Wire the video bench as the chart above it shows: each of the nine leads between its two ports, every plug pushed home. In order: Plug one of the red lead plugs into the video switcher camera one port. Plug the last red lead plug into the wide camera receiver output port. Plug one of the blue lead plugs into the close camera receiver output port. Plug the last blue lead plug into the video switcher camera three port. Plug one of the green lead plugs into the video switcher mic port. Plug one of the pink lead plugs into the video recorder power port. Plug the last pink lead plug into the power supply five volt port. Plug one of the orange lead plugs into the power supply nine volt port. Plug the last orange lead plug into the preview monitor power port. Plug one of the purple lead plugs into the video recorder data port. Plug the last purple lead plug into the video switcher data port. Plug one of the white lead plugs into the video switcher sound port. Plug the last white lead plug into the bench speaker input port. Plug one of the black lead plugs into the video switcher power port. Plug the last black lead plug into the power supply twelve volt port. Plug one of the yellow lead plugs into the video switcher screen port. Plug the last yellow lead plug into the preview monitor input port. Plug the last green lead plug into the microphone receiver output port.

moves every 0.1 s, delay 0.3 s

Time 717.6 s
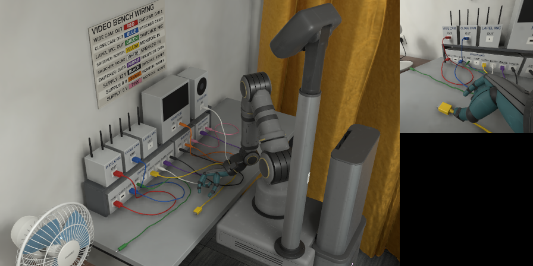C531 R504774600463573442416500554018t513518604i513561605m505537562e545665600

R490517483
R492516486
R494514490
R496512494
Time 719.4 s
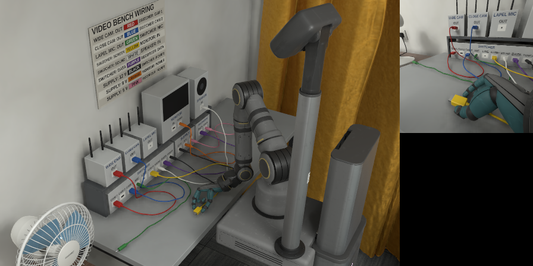C531 R499785592463573442416500554013t514522605i513559606m505537562e539675606

Rt499501500i500495499
R500502499t500505498i501492497
Rt500509497i501487496m500500497
Rt500515495i502483494
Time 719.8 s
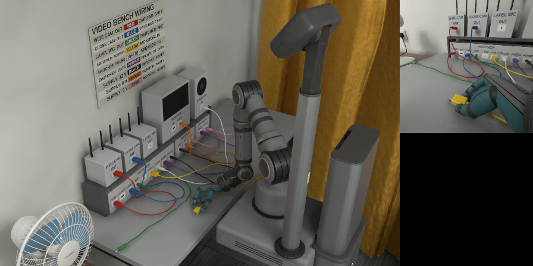C531 R499785592463573442416499554008t514526605i513555606m505537562e539675606

R500500499t501522491i503477491
R501497499t501524490i504475490m500500497
R500491500
R500486501t504523491i497476489m500500497
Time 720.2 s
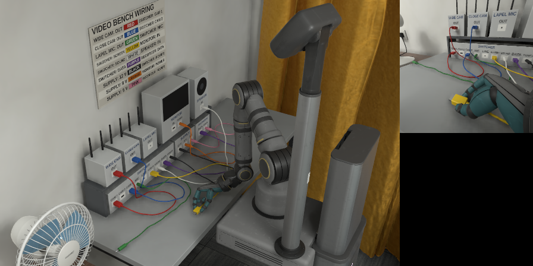C531 R499785592463573442416500554007t514526604i513554606m505537560e539675606

R499480503500501500500t507516495i500481493
R497475506500502500500t508510497i500488496m500500498
R491472514500506500500t506511497m500500498
R486471523500510500500i500488496m500500498
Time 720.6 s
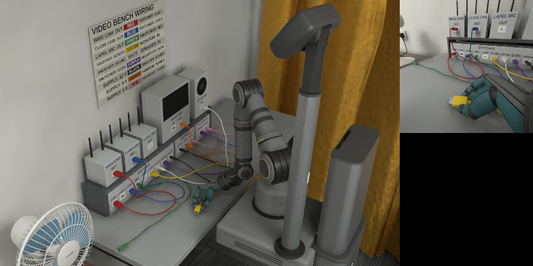C531 R499783592463573442416500554005t509528604i515553606m505537557e540673605

R480472535500515500500t500512496m500500498
R475474543500518500500
R472475547500520499500
R472476548500522499500t500513496i502487496m500501499
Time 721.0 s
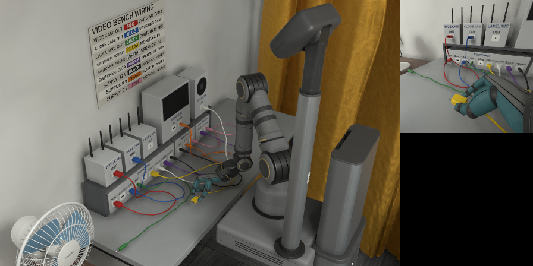C531 R496774596460573445419500559007t516526605i513553606m505537554e542664598

R475477546501522499500t500515495i502485495
R479478543501522499500t500518494i503483494
R487481539501522498500t501520493i504480493
R494483534501522497500t501522491i504478491
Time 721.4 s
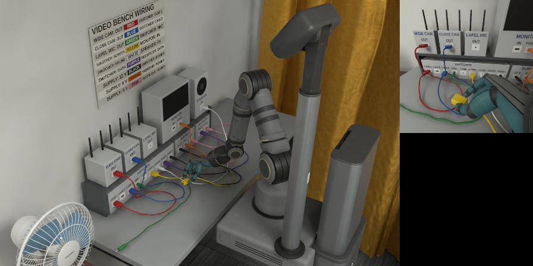C531 R487765612449574455435501576007t515526604i513553606m505537553e543659592

R500485530501522496500t501524490i503476489
R503486528502522496500
R504487527502522495500
R505487526502522495500t503523490
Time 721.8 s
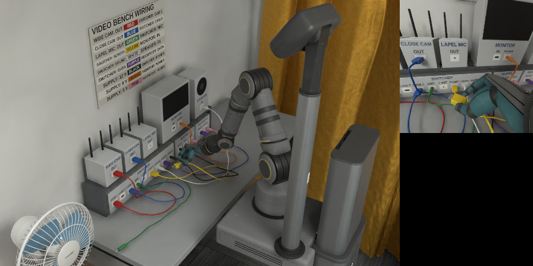C531 R481758627441575470457502590006t514527604i516553606m505538552e543656587

R505487526501522496500
R505488525501522496500
R505489526501522497500
R505490525501522498500
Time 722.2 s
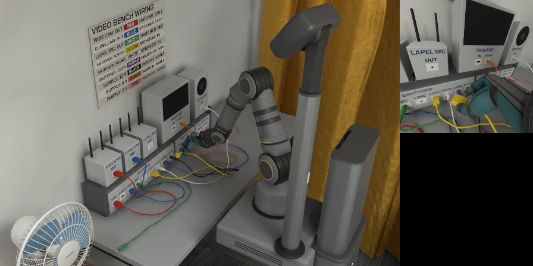C531 R483754637440579488483502598006t513527604i515553606m505538552e543653581

R506491525501522501500
R507491525502522502500
R509492526502522503500
R508493526502522503500
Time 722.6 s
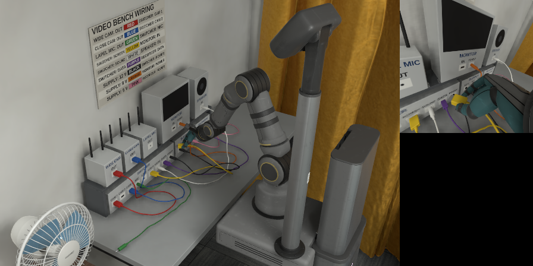C531 R484750646441581504509501600006t513527604i515553606m505538552e538652576

R506494525502521503500t504523491
R501495524503518503500
R495497522503514503500t504524490
R489499520502510502500
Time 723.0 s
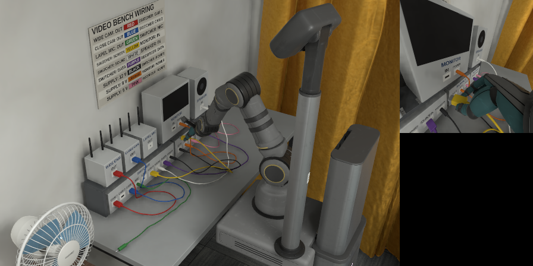C531 R487747656442579521535501594006t513527604i515553606m505538552e530655572

R486501516
R486501512
R489501508
R494501505t504518494i501483494
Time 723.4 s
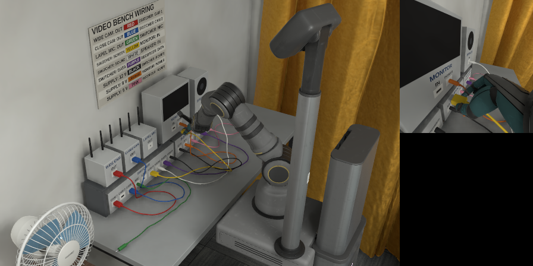C531 R486746664445576533552500586006t514527604i515553606m505538552e518662567

Rt503511497i499489497
R499500501
hold
Rt500511496i502488496
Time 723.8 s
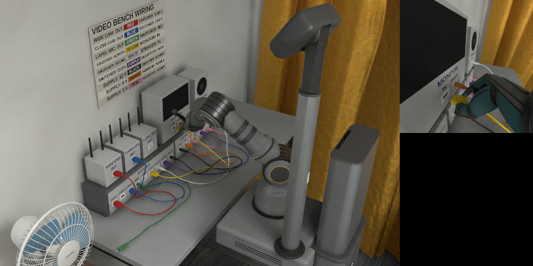C531 R482746667445576535553500585006t515526604i514553606m505538552e512668565

hold
hold
R499500502499497499500t499511497
R498500503499495497500
